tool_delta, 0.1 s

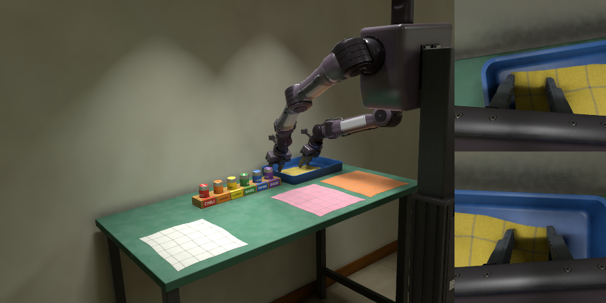R 355 571 2045, -35 86 38, 74 0 68, 47. L 194 571 1951, -18 86 48, 94 0 35, 45. Base. Camera 1412, -1 23 97, 100 6 0

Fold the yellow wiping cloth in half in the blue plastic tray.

R499500503500500500495 L497501503500500500497 B500500500
